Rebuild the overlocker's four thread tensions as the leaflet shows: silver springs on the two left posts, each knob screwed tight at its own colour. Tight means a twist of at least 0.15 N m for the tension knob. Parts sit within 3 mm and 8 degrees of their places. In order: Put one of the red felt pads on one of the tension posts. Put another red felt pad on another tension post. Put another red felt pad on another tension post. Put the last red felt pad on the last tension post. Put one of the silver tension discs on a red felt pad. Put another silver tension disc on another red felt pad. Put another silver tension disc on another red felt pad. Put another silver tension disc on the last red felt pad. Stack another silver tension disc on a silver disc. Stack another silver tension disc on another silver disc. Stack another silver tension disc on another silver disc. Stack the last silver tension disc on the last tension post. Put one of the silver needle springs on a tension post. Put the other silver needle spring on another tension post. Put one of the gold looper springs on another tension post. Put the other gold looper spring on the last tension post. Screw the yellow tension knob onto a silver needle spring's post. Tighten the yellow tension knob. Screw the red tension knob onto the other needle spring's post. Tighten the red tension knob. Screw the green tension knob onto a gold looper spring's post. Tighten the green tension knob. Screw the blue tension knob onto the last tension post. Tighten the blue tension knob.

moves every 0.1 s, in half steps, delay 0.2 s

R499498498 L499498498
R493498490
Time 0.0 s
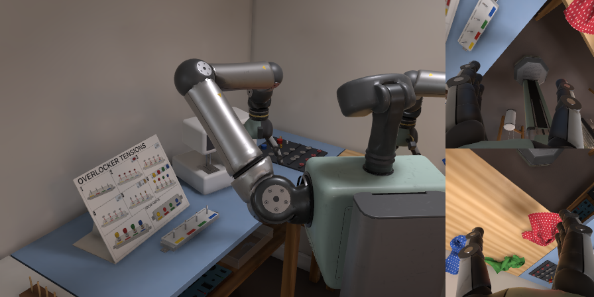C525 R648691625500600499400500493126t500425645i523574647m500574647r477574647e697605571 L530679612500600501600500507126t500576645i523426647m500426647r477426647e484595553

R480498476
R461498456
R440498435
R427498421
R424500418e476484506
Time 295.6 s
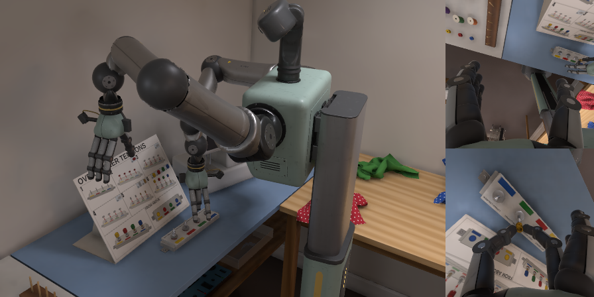C525 R482738637500600500527500404008t500486645i523589640m500512647r477589639e497633700 L432652553500600501540499592126t500576645i523426647m500426647r477426647e473578490

hold
Rt500504499m500492497
R503500503
hold
hold
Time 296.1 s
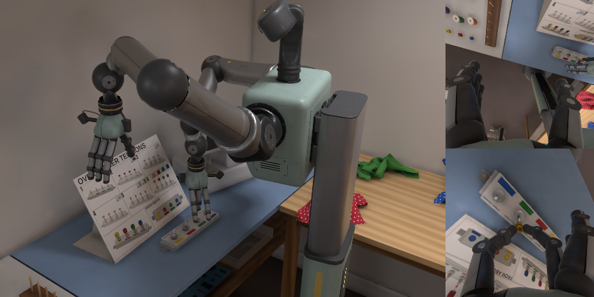C525 R482738637500600500527500404008t500486645i523589640m500512647r477589639e497633700 L432653552500600501540499592126t500576645i523426647m500426647r477426647e473578490

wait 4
R503500501
R503504501
R503506501
R503506501
R503506501
R503506501
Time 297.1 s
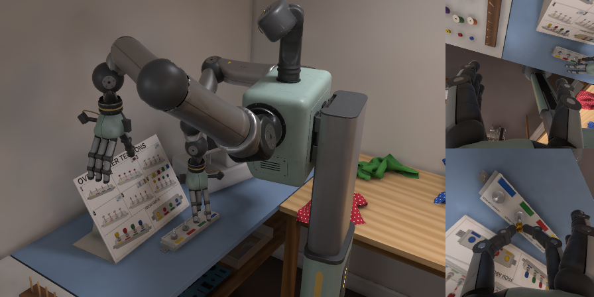C525 R482739637500600500527500404008t500486645i523589640m500512647r477589639e497634701 L432653552500600501540499592126t500576645i523426647m500426647r477426647e473578490

R503504501
R503504501
R503506501
R503508501
R503510501
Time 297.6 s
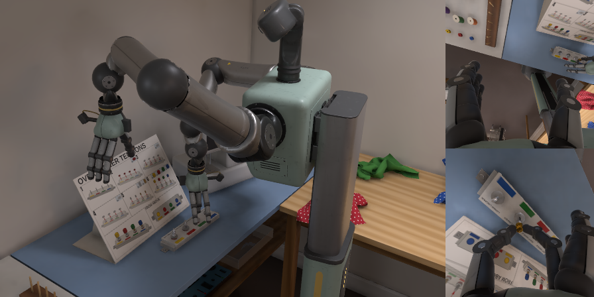C525 R482741637500600500527500404008t500486645i523589640m500512647r477589639e497635700 L432653552500600501540499592126t500576645i523426647m500426647r477426647e473578490

R503510501
R503508501
R503508501
R503510501
R503510501
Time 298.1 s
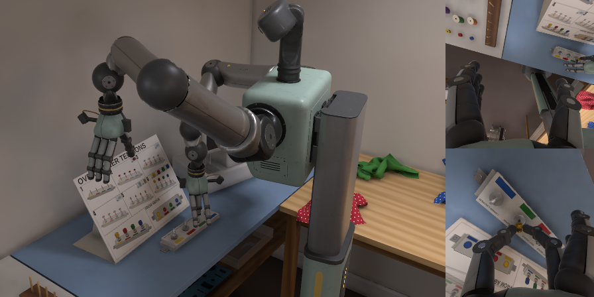C525 R482743637500600500527500404008t500486645i523589640m500512647r477589639e497637700 L432653552500600501540499592126t500576645i523426647m500426647r477426647e473578490

R503508501
R503508501
R502508499
R502506499
R503502501
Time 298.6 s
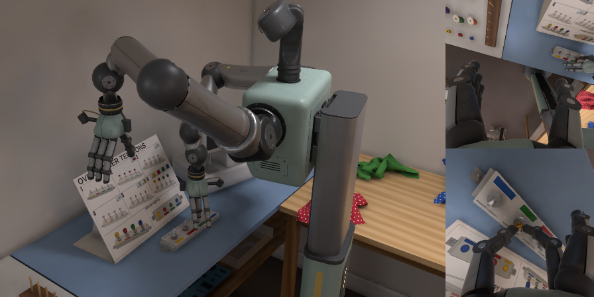C525 R482747637500600500527500404008t500486645i523589640m500512647r477589639e497639700 L432653552500600501540499592126t500576645i523426647m500426647r477426647e473578490

hold
hold
hold
hold
Rt500503499m500494498
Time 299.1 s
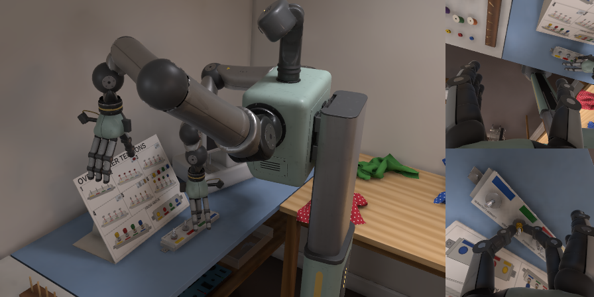C525 R482747637500600500527500404008t500486645i523589640m500511647r477589639e497640700 L432653552500600501540499592126t500576645i523426647m500426647r477426647e473578490

Rt500501500m500498500
R503498501t500499500m500501500
hold
Rt500499500m500501500
Rt500499500
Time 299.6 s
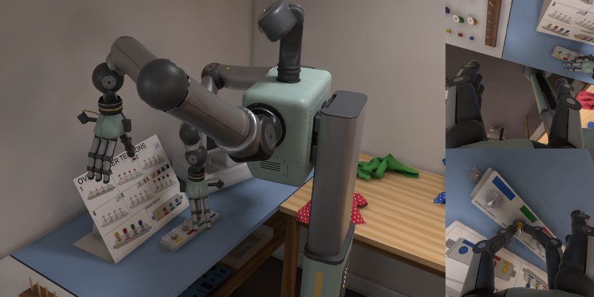C525 R482747637500600500527500404009t500485645i523589640m500512647r477589639e497639700 L432653552500600501540499592126t500576645i523426647m500426647r477426647e473578490

Rt500497500m500503500
Rt500493500i500505497m500507500r500504497
Ri500509494m500507499r500509494
Rt500496499i500510492r500509494
Ri500508494m500502500r500508494
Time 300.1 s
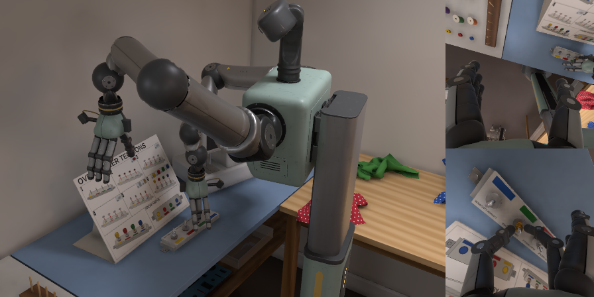C525 R482747637500600500527500404016t500482645i523590639m500516647r477590639e497639700 L432653552500600501540499592126t500576645i523426647m500426647r477426647e473578490

Rr500506495
Ri500503498
Ri500504496
R503494501
R503478501i500503497
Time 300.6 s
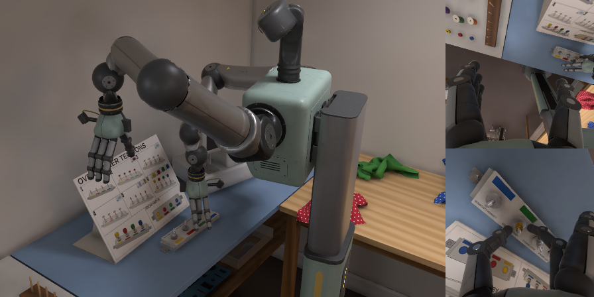C525 R482747637500600500527500404024t500478644i523599633m500520647r477601630e497640700 L432653552500600501540499592126t500576645i523426647m500426647r477426647e473578490

R504458505
R519438522500496500500e515452524
R537426547500494500500e535440548
R556440576500494500500e562448571
R567468595500494500500
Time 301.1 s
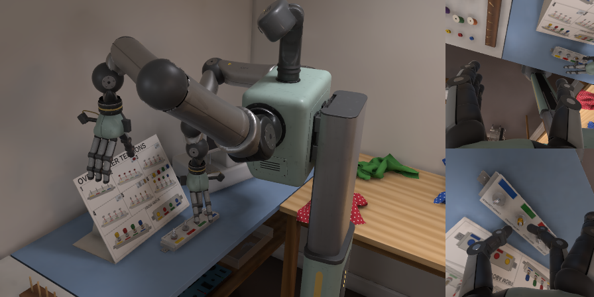C525 R483739639500600500528500404024t500478644i523602629m500520647r477602629e498633702 L432653552500600501540499592126t500576645i523426647m500426647r477426647e473578490

R573484603500492500500
R575490604500490500500
R575494604502490499500
R575498602502492499500
R576500602501492497500e658498549
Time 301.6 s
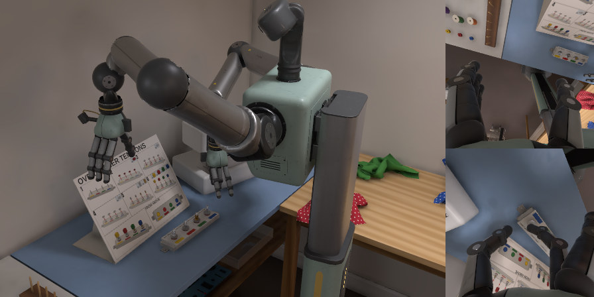C525 R500729664499600499535500406024t500478644i523602629m500520647r477602629e524625725 L432652553500600501540499592126t500576645i523426647m500426647r477426647e473578490

R579500603502492499500
R583498596500492500500
R589498591502492499500
R594500583502492499500
R599502574502492499500
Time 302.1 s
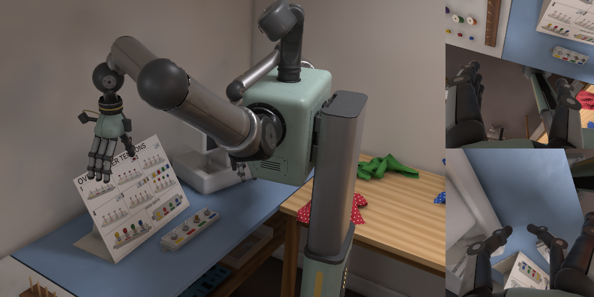C525 R521729692500600499542499409024t500478644i523602629m500520647r477602629e571627737 L432652553500600501540499592126t500576645i523426647m500426647r477426647e473578490

R602500575502492499500e656522437
R604498576502492499500e631492430
R603500577502492499500e600462435
R599498583502490499500e578454439
R593498585502490499500
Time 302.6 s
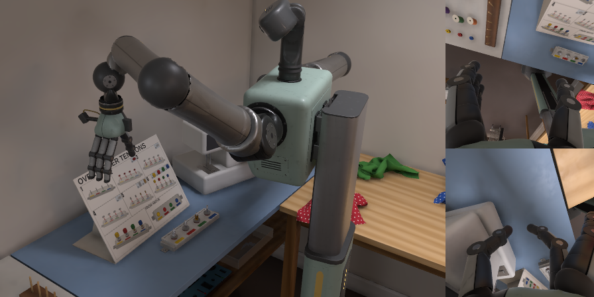C525 R548729713500600499549499413024t500478644i523602629m500520647r477602629e616633723 L433652553500600501540499592126t500576645i523426647m500426647r477426647e473578491

R592500588502492499500
R591502586502492499500
R593502585502492499500e524488471
R592504583503490501500e515494480
R592504583500490500500e510496489
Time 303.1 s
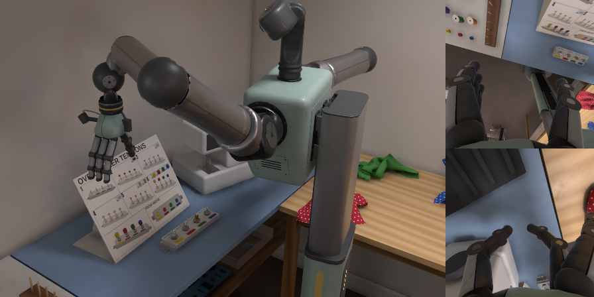C525 R574730737500600499556499417024t500478644i523602629m500520647r477602629e632624709 L432652553500600501540499592126t500576645i523426647m500426647r477426647e472577491

R593506585500492500500e500496500
R591506584502492499500e490496511
R591504584502492499500e481498522
R591506584502492499500e474502529
R591506584502492499500e467506534
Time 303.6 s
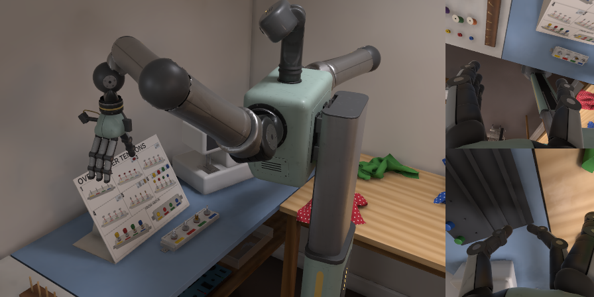C525 R599731761500600499563500422024t500478644i523602629m500520647r477602629e633623707 L433652553500600501540499592126t500576645i523426647m500426647r477426647e473578491

R588504579502492499500e459514540
R577504568502494499500
R560506554502496499500
R539510533
R523510516
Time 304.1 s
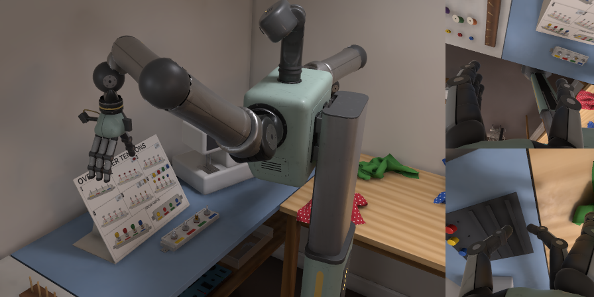C525 R622733783499600499568500427024t500478644i523602629m500520647r477602629e623626717 L433652553500600501540499592126t500576645i523426647m500426647r477426647e473578491

R510504507
R503500501502500499500
R503498497
hold
hold
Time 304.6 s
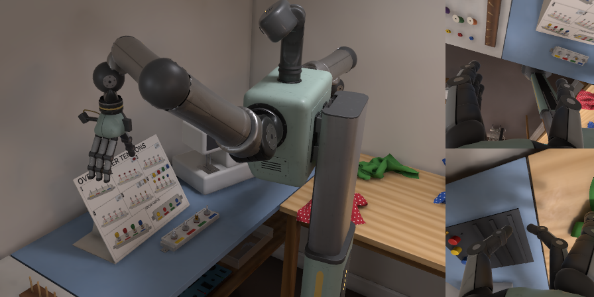C525 R628735789500600500569500428024t500478644i523602629m500520647r477602629e617629722 L432652553500600501540499592126t500576645i523426647m500426647r477426647e473578491

hold
R500498496
R499498494
hold
hold
hold
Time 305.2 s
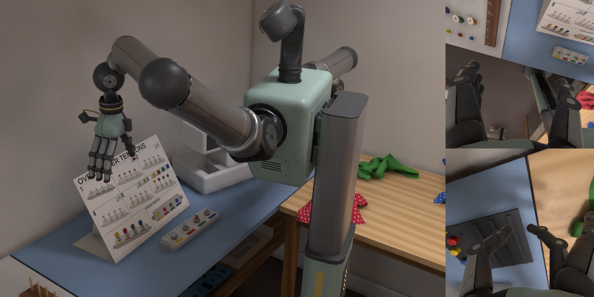C525 R628736788500600500569500428024t500478644i523602629m500520647r477602629e618628721 L432652553500600501540500592126t500576645i523426647m500426647r477426647e473578491

B504499500
B514497500
B528494499
B541491499
R489500505 B548490499
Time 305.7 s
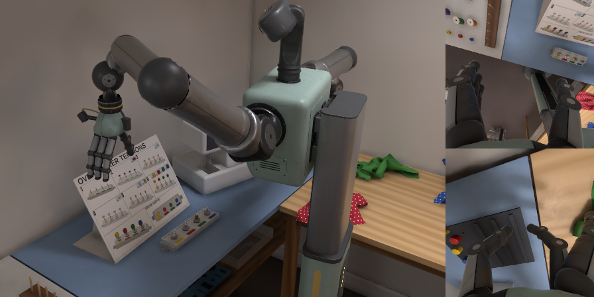C525 R626735790499600500569501427024t500478644i523602629m500520647r477602629e615628723 L431652554499600501540499592126t500576645i523426647m500426647r477426647e471578492

B550490500
B544491499
B535492499
B520495500
hold
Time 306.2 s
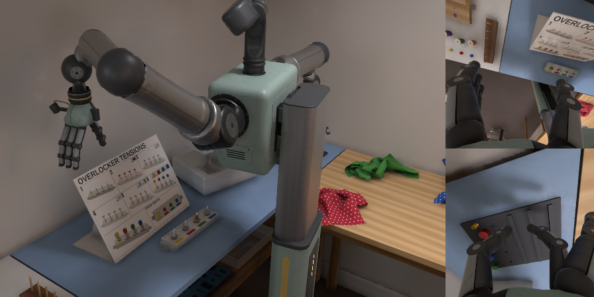C525 R603736806500600499569499427024t500478644i523602629m500520647r477602629e595628737 L407653572500600500540500592126t500576645i523426647m500426647r477426647e450578507

hold
B500500500
B502500500
B504500500
B505499500
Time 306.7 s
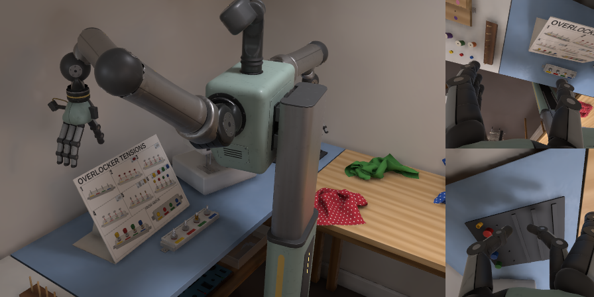C525 R603735807499600500569501427024t500478644i523602629m500520647r477602629e592628740 L407652572499600501540499592126t500576645i523426647m500426647r477426647e446578510

B506499500
B506499499
B506498499
B507498500
B508498500
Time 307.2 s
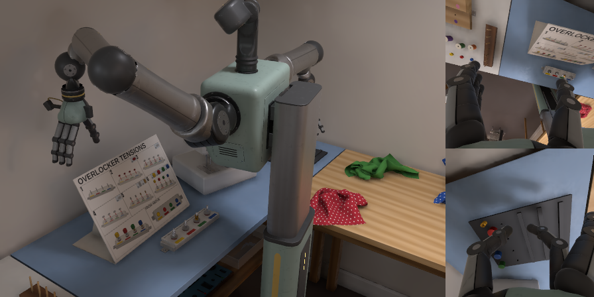C525 R600735809500600500568500427024t500478644i523602629m500520647r477602629e589628742 L403652575500600501540499592126t500576645i523426647m500426647r477426647e444578512

B509498500
B509498500
B509498500
B510498500
B510498500
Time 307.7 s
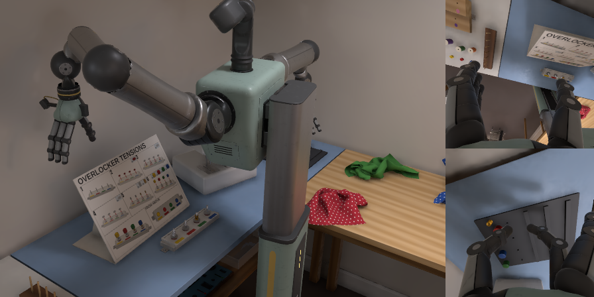C525 R596735812500600500569500427024t500478644i523602629m500520647r477602629e586628745 L399652578500600501540500592126t500576645i523426647m500426647r477426647e440578515

B510498500
B510498500
B511498500
B511498500
B510498499
